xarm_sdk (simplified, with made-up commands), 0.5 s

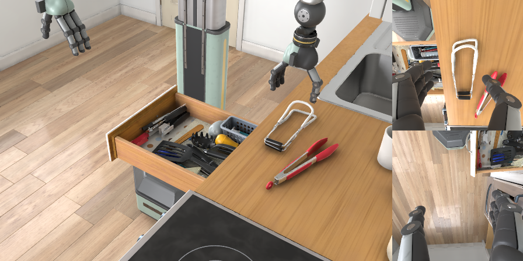R 600 11 394, 0 0 -100, 0 100 0, 126, tips 0 -75 145, 23 74 147, 0 74 147, -23 74 147. L 294 599 284, 0 -2 -100, 11 99 -2, 99, tips 0 59 145, 23 -57 146, 0 -57 147, -23 -57 147. Camera 1321 973 947, -65 -45 -61, -57 82 0
right.set_servo_cartesian([600.5, 10.6, 394.1, -179.9, -0.1, -180.0])
right.set_gripper_position(850)
right.move_thumb(0.0, -75.3, 145.1)
right.move_index(23.0, 73.6, 146.7)
right.move_middle(0.0, 73.6, 146.7)
right.move_ring(-23.0, 73.6, 146.7)
left.set_servo_cartesian([293.7, 599.4, 283.9, -178.7, 0.0, 173.8])
left.set_gripper_position(665)
left.move_thumb(0.0, 59.0, 144.8)
left.move_index(23.0, -57.0, 146.2)
left.move_middle(0.0, -57.4, 146.5)
left.move_ring(-23.0, -56.9, 146.8)

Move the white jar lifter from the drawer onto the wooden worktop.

right.set_servo_cartesian([600.3, 10.5, 393.9, -179.9, 0.0, -180.0])
left.set_servo_cartesian([286.6, 583.5, 319.4, -178.5, -0.2, 173.8])
left.set_gripper_position(666)
left.move_thumb(0.0, 59.1, 144.8)
left.move_index(23.0, -56.8, 146.3)
left.move_middle(0.0, -57.3, 146.6)
left.move_ring(-23.0, -57.4, 146.1)
